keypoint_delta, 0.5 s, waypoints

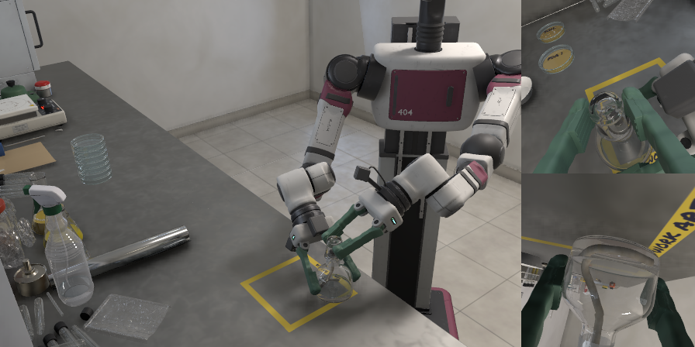R 105 663 783, 32 57 -76, 92 0 39, 71. L 108 579 786, -82 48 -31, -36 0 93, 28. Camera 1597, -3 47 88, 100 6 0

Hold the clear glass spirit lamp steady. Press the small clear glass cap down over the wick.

R499504500510500504490499496 L500519499510502476490502526
